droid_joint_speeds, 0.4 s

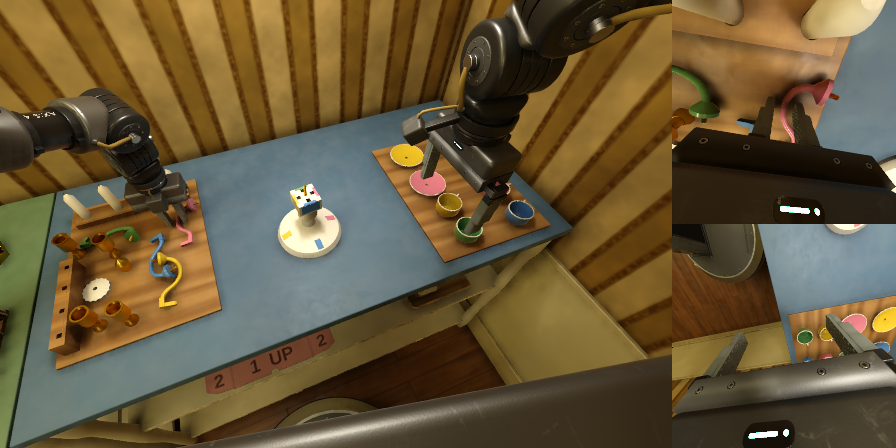R joints 126 36 -111 131 -71 22 -100, 410 -234 1019, 0 0 -100, 97 23 0, 110. L joints 91 22 -125 62 -60 17 -37, 635 296 784, 0 -1 -100, 15 -99 1, 26. Torso joints 692. Base. Camera 123 -12 1379, 59 -9 -80, -16 -99 0

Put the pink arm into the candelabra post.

[0.00, 0.00, 0.00, 0.00, 0.00, 0.00, 0.00, 0.00, 0.01, 0.01, 0.00, 0.02, 0.00, -0.01, 0.01, 1.00, 0.000, 0.000, 0.000, 0.000]
